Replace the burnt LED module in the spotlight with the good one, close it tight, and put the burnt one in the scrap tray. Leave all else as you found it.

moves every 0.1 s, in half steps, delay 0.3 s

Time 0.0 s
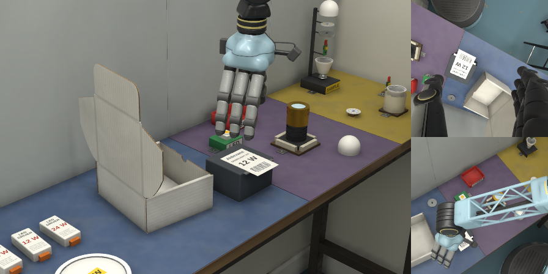C526 R523643583499600500465500406152t500408676i530590678m500590678r470590678e623518604

hold
Ri500503499r500503499
Ri500513494r500513494
Ri500520490r500520490
Ri500528483r500528483
Ri500521485r500521485
Ri500511491r500511491
Ri500505496r500505496
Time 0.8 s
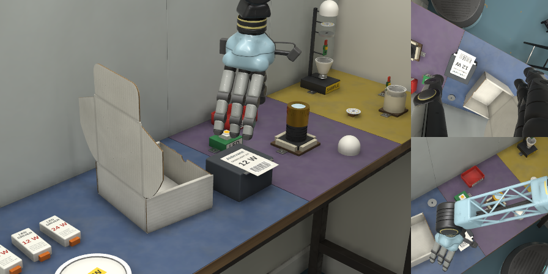C526 R523643583499600500465500406152t500408676i530611668m500590678r470611668e623518604

hold
Ri500507494r500507494
R503500508500524500500t500504500m500497500
R508502518500560500500t500507500m500493500
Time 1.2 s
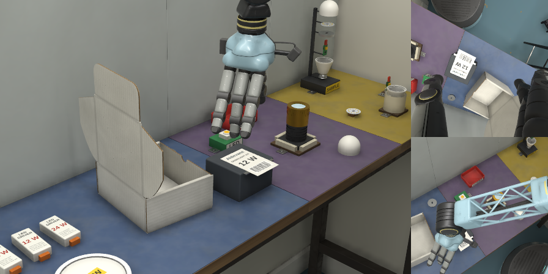C526 R523643583499600500465500406152t500407676i530620661m500590678r470620661e623518604

R514504529500586500500t500510500m500490500
R520506542500598500500t500510500m500490500
R526506555502602501500t500510499m500490499
R529506565502602501500t500508499m500490499
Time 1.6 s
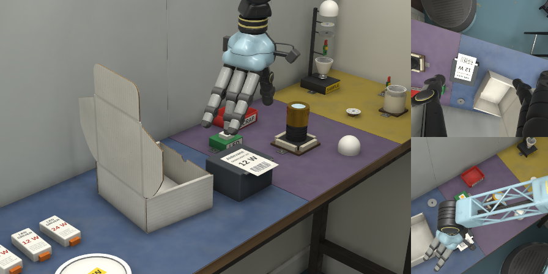C526 R525643586499600500434500424145t500414676i530625657m500583679r470625657e624517603

R532508568500602500500t500507500m500490500
R533508571500602500500t500506500m500490500
R533508571502602501500t500507500m500489500
R531510570502602501500t500507500m500488500
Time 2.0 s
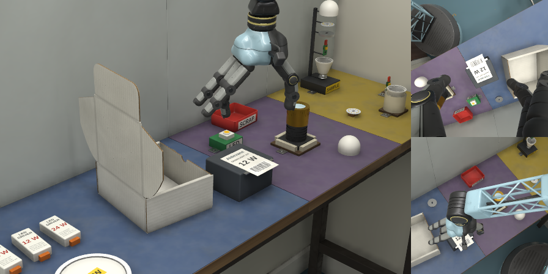C526 R531645599499600500401499488122t500425676i530625657m500570678r470625657e630515604

R531510570501602498500t500508499m500495500
R531510570501602498500t500508499m500495500
R531510570503600499500t500509500
R533510571502602501500t500503500m500498500
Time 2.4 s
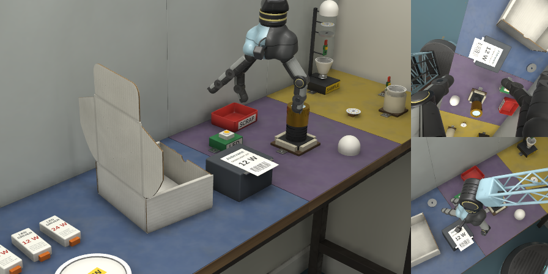C526 R538647613500600500419500559102t500433676i530625657m500557678r470625657e634514605

R533512571502606501500t500505501i500498502m500486500r500498502
R534512573502608501500t500499500i500500499m500499500r500500499
R532514572503606499500t500503500
R532514572501606498500t500504500i500502498r500502498
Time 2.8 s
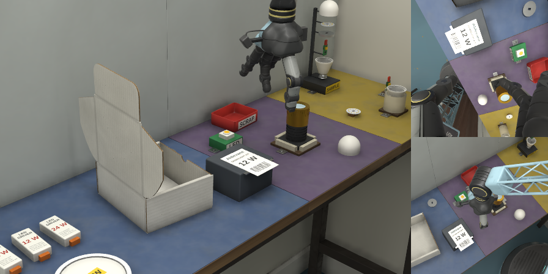C526 R545649628500600500481500598091t500439676i530624657m500553678r470624657e637513606

R532514572500606500500i500503497r500503497
R532516572502608501500i500503497r500503497
R535516571503608499500i500505496r500505496
R531520570503606499500
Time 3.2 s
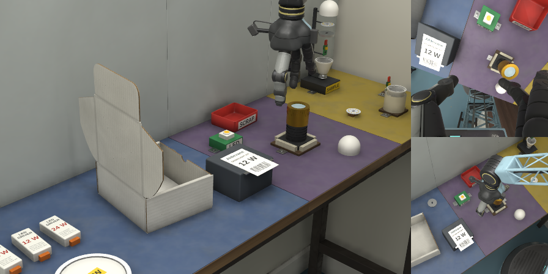C526 R552652642500600499555500583089t500442676i530621660m500554678r470621660e637513608

R530522567503606499500
R525522552503606499500
R518522537503602499500i500502498r500502498
R510516519502572501500
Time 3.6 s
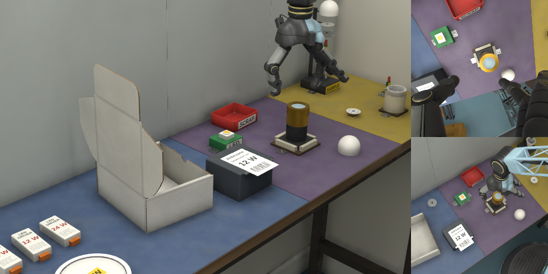C526 R559656657500600499598500521088t500443676i530623658m500554678r470623658e635514610

R503508508500532500500
hold
hold
R500522500i500502498m500499500r500502498
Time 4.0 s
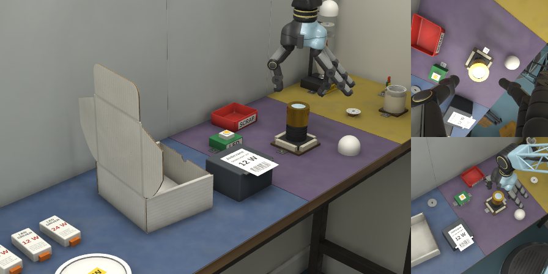C526 R562660662500600499595500469088t500443676i530623659m500554678r470623659e632515610

R499544502t500503500m500496500
R497564501t500507500m500492500
R497564501t500510500m500490500
R501548498t500511500m500489500
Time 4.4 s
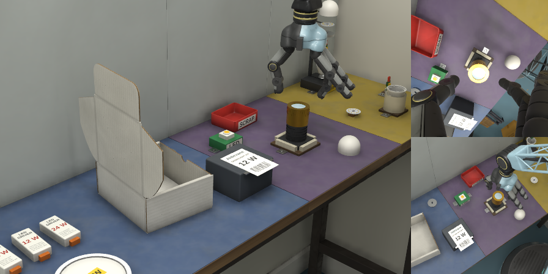C526 R562664662500600499595499469086t500444676i530622659m500553678r470622659e628516611

R500528500t500511499m500488500
R502510501t500512499m500488500
Rt500512500m500495500
Rt500505500m500501500
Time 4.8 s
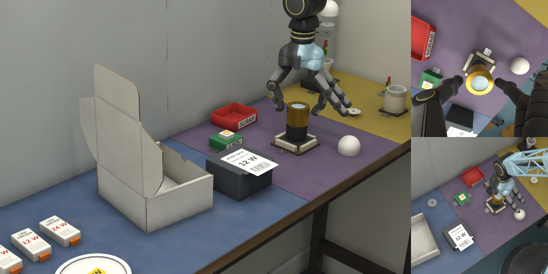C526 R561674662501600499595499470063t500455676i530622660m500541678r470622660e620519612

Rt500503499i500502498m500492498r500502498
Rt500512497i500499501m500476494r500499501
Rt500521494i500496504m500463488r500496504
R500498500500494500500t500523493i500493506m500462486r500493506
R500498500500460500500t500525493i500492506m500462486r500492506
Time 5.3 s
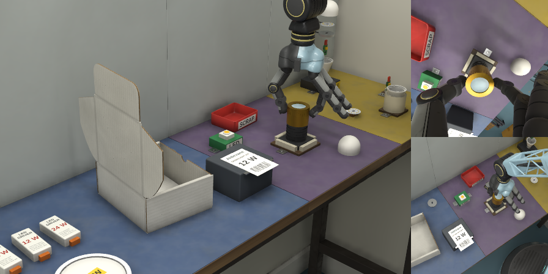C526 R562675662500600499595499470053t500461676i530621660m500536678r470621660e620519612

R500498500500424500500i500492506r500492506
R500498500500406500500i500493505r500493505
R500498500499404502500i500494504r500494504
R500498500499404502500
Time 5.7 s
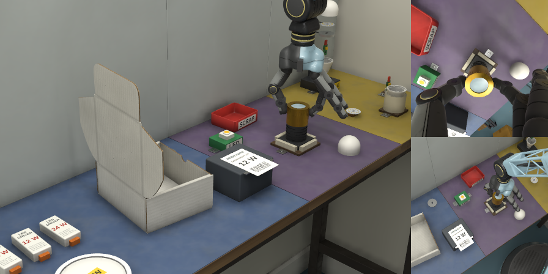C526 R562675662501600499600499496051t500461676i530613667m500535678r470612667e620519614

R500498500500404500500
R498498499500406500500i500497502r500497501
R500498500498406499500
R500498500497406501500r500496502
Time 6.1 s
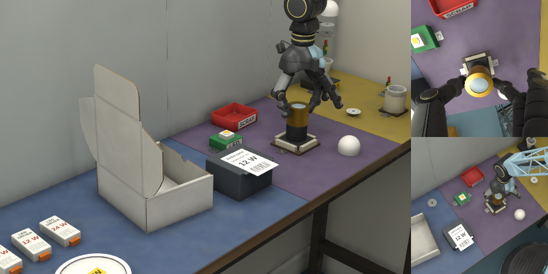C526 R562675662501600500579499561051t500461676i530607671m500535678r470607671e623518617

R500498500497406501500r500494503
R501498498499406502500
R501498498500406500500i500501499r500495502
R501498498498406499500r500496502
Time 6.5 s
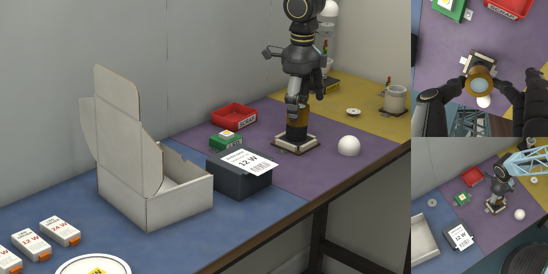C526 R562675662501600500524499597051t500461676i530604672m500535678r470602673e625518621

R501500498498406499500i500500499r500496502
R500500500498408499500i500497501r500497501
R501498498498410499500i500495502
R502498501498410499500i500494503
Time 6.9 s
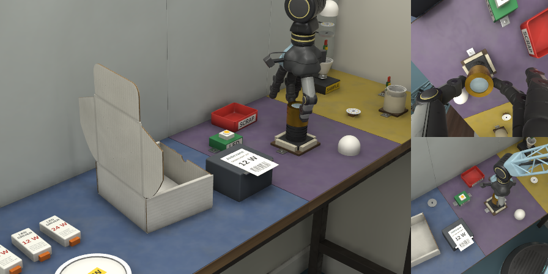C526 R561675662500600501457499590051t500461676i530605672m500535678r470596676e627518624

R502498501498410499500i500494503
R502498501498410499500i500494503
R500500500498410499500
R500498500498410499500
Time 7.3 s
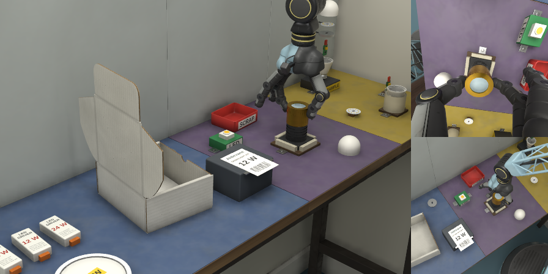C526 R561674662500600501411499545051t500461676i530598675m500535678r470594676e629518627

R500498500498410499500
R500500500498410499500
R502500501500410500500
R502498501500408500500
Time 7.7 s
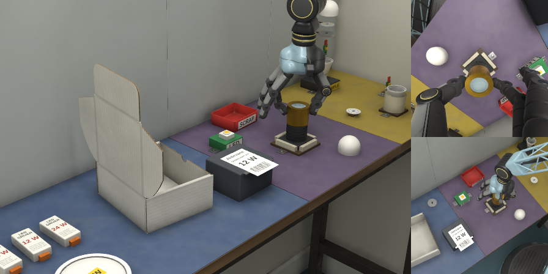C526 R561674662499600500402499482051t500461676i530595677m500535678r470594676e631518630

R500498500501406498500
R499500502501406498500
R500498500500406500500
R500498500500406500500
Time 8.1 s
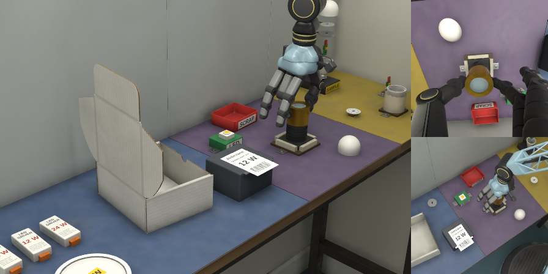C526 R562674662499600500434499425051t500461676i530595677m500535678r470594676e633518634

R500500500500406500500
R499498502500406500500
R499498502500406500500
R499500502500404500500
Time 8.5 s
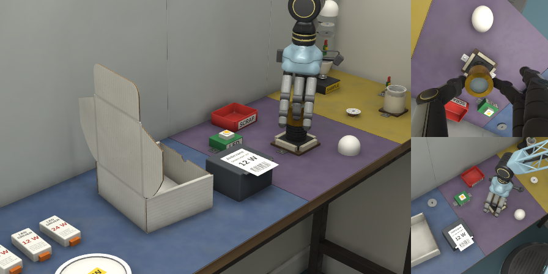C526 R562674662499600500496500400051t500461676i530595677m500535678r470594676e635519638

R500498500500402500500
R500498500500402500500
R499500502500404500500
R499498502500424500500
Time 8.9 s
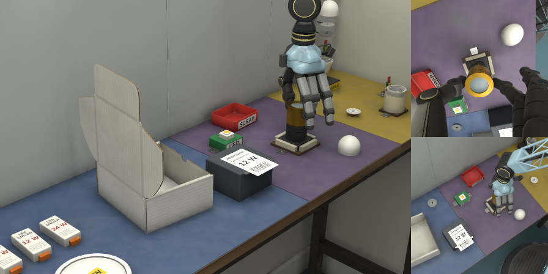C526 R562674662500600499561499421051t500461676i530595677m500535678r470594676e637520643

R500498500499450502500
R498500499499464502500
R500500500500466500500e512510530
R500500500500466500500e522518555
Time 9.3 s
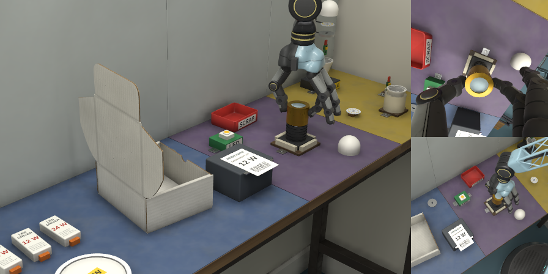C526 R562674662500600499593499464051t500461676i530595677m500535678r470594676e639521648

R500500500500468500500e531528576
R500498500500472500500e530530574
R499498502500484500500
hold
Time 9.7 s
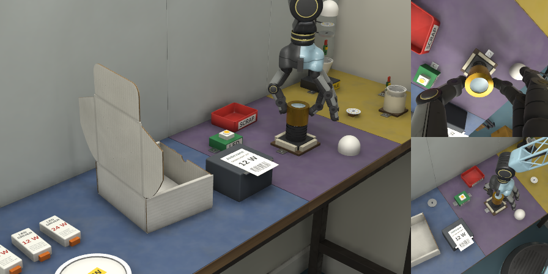C526 R562674662501600499599499488051t500461676i530595677m500535678r470594676e644524658

hold
Rt500521494m500468489e505504508
Rt500509498m500486497
R500498500499502502500t500499500m500500501e506504511
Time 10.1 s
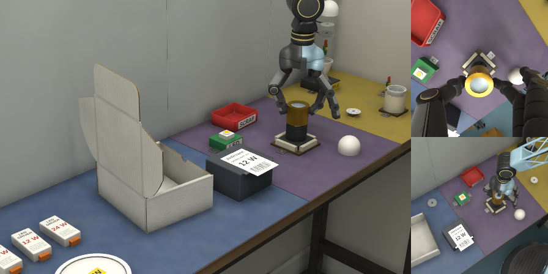C526 R562674662501600500600499495051t500461676i530595677m500535678r470594676e646527663

Rm500501500
Rt500499500
R500500500500508500500m500500499
R500500500500544500500t500498500m500501500
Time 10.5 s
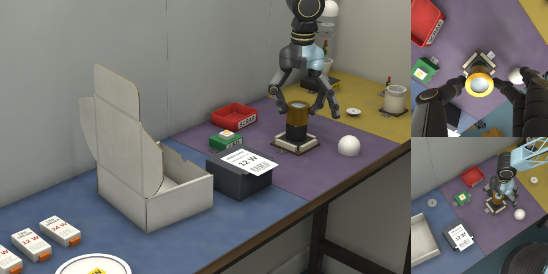C526 R562674662500600499600500494055t500459676i530595677m500537679r470594676e647527665

R500500500500582500500t500495500i500507497m500504500r500507497
R501500498500602500500t500495500i500517491m500505500r500516491
R501498498500604500500t500498500i500519489m500504500r500517491
R500498500501602498500i500515490m500501500r500516490
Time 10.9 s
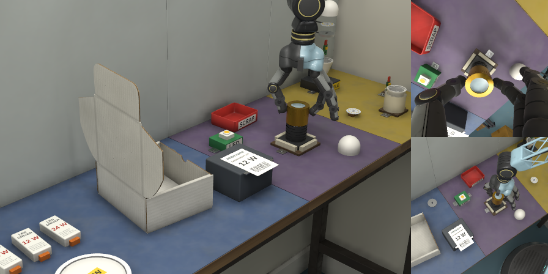C526 R562674662500600499594500465058t500458676i530596676m500539678r470596676e645525661

R500500500501602498500i500512491r500514490
R500500500503602499500i500511491r500512491
R502500501502600501500
R500500500500598500500i500505496r500504496
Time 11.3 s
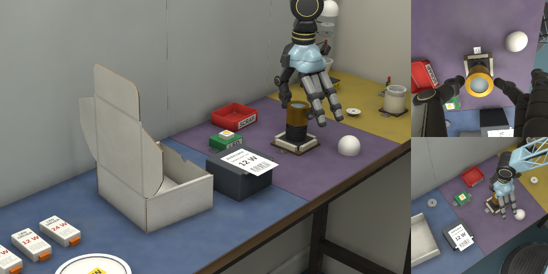C526 R561674662500600499545499411064t500455676i530616664m500542678r470616664e641522651

R500500500500596500500
R500500500500594500500r500501499
R501498498500592500500r500503497
R500498500501594498500r500503497
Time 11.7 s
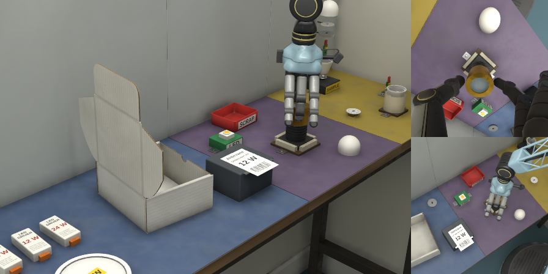C526 R561674662499600499475499403064t500455676i530625657m500542678r470621660e638520644

R500500500501594498500r500505496
R500502500502594501500
R502500501502592501500r500505496
R500498500500592500500
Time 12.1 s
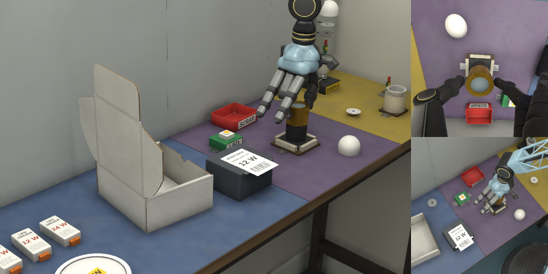C526 R561674662500600500420500441063t500455676i530625657m500542678r470620661e635519638

R501500498500594500500
R500500500501594498500
R500500500501594498500
R500500500500594500500e494500487
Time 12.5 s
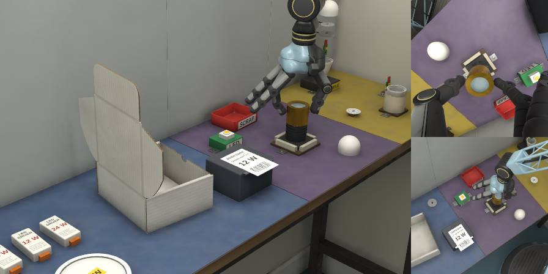C526 R561674662499600500400499504063t500455676i530625657m500542678r470625657e633518633

R500500500502594501500
R502498501502592501500
R498500499500592500500
R501500498500594500500
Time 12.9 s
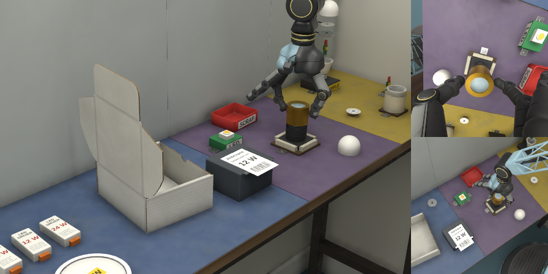C526 R562674662500600501425500566063t500455676i530625657m500542678r470625657e631518630

R500500500501594498500
R500500500501594498500
R500500500502594501500
R500500500502594501500
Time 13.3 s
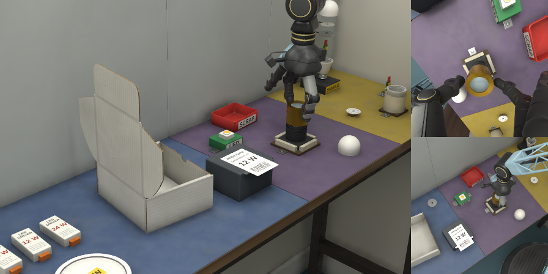C526 R562674662501600500483500599063t500455676i530625657m500542678r470625657e629518627

R501500498502592501500
R498500499500592500500
R499500502500594500500
R500500500501594498500e493500491
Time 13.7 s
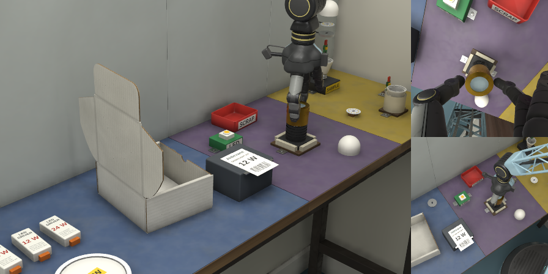C526 R562674662500600500549500587063t500455676i530625657m500542678r470625657e627518623

R500500500501594498500
R500500500502594501500
R500500500502594501500
R500500500500592500500
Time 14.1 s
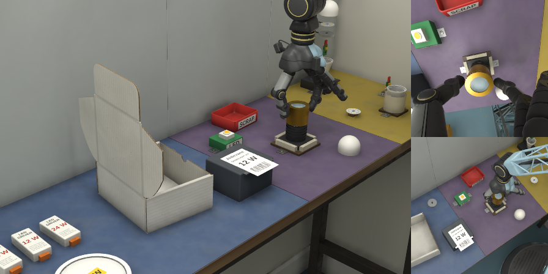C526 R562674662501600499593499537063t500455676i530625657m500542678r470625657e625518621

R499500502500576500500
R500500500500540500500
R501498498500512500500
hold
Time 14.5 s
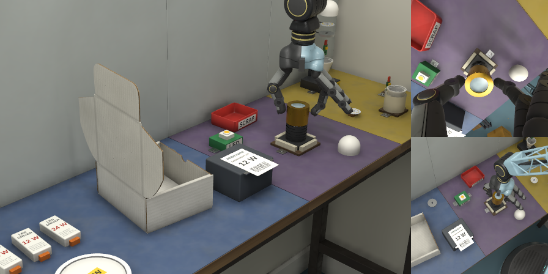C526 R562674662500600499597500474063t500455676i530625657m500542678r470625657e623518618

hold
R500500500t500503500m500497500
Rt500507500m500493500
R499502502500498500500t500510500m500495500
R500500500500492500500t500505500m500495500
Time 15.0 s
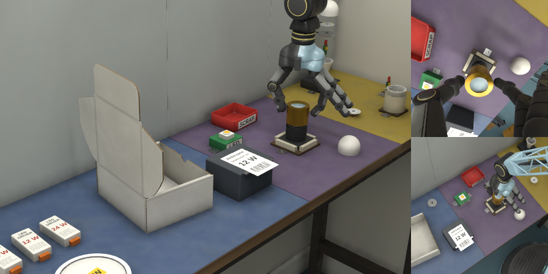C526 R562674662500600499595500469063t500455676i530625657m500542678r470625657e623518617

R500500500500462500500t500501500m500499500
R500500500500428500500t500508498i500498502m500485497r500497502
R500500500500408500500t500518495i500495505m500471491r500494505
R500500500500404500500t500525492i500491508m500462486r500493506
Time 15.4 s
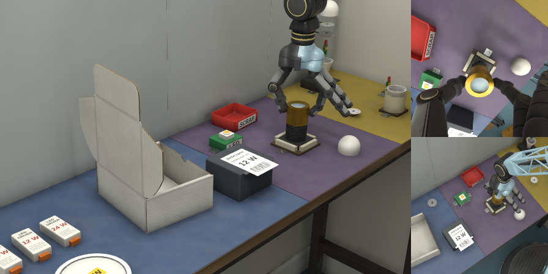C526 R561674662500600499596500474054t500461676i530625657m500538678r470625657e623518618

R500500500500406500500t500524493i500491507r500492506
R500498500500406500500t500525493i500492506m500463487r500492506
R500498500500406500500i500492506r500492506
R500498500498406499500i500492505r500492505
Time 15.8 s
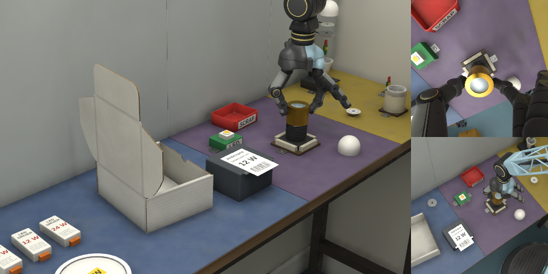C526 R561674662501600500593499537050t500462675i530618663m500535678r470619662e625518621

R500498500498406499500i500493505r500492505
R500500500497406501500r500492505
R500498500499406502500i500496502r500492505e515498523
R500498500500406500500i500501499r500492504
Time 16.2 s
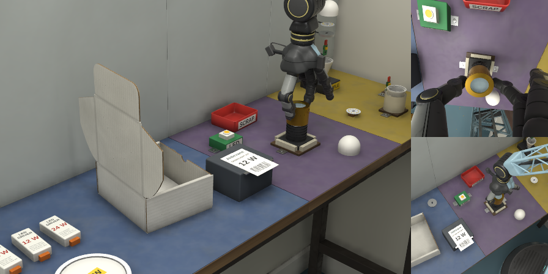C526 R561674662501600500549499587050t500462675i530608670m500536678r470609669e627518624

R500500500498406499500i500502499
R500500500498406499500i500498501r500496502
R500498500497406501500i500497502r500496501
R500500500498406499500i500499501r500497501
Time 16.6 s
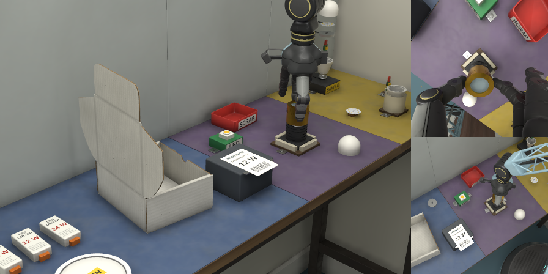C526 R561674662501600501483499598050t500462675i530605672m500536678r470599675e629518628

R500500500498408499500i500499500
R500500500500406500500i500501499
R500500500500406500500
R500500500498406499500i500497501
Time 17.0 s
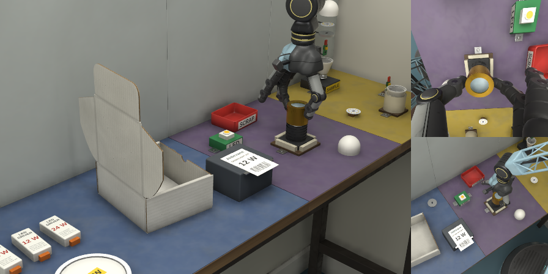C526 R561674662500600501425500566050t500462675i530605672m500536678r470594676e631518631

R500500500498406499500
R500500500498406499500
R500500500498406499500i500495502
R499500502498406499500
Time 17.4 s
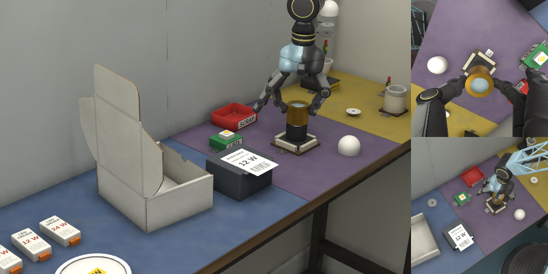C526 R561674662500600501400499504050t500462675i530602673m500536678r470594676e633518634

R499500502500406500500i500495502
R500500500500406500500
R500500500500406500500e514506529
R499500502500406500500
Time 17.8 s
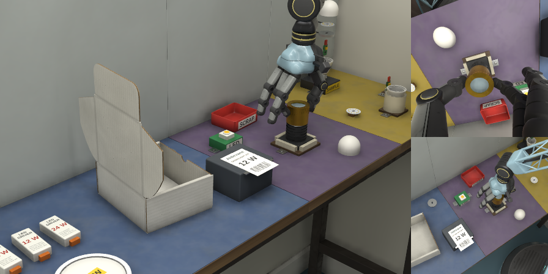C526 R561674662499600500420499440050t500462675i530597675m500536678r470594676e635519638

R499498502500406500500
R498498499500404500500
R500500500500402500500
R499500502500402500500
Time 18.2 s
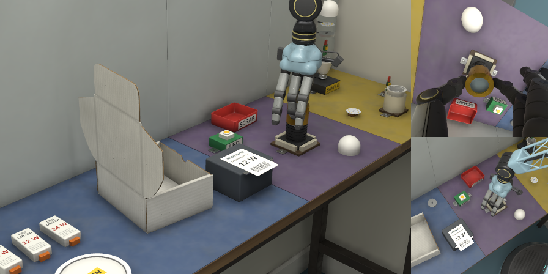C526 R562674662499600500476499403050t500462675i530595676m500536678r470594676e638520644

R499498502500402500500
R498498499500402500500
R500500500500400500500
R500498500499398502500e520520553
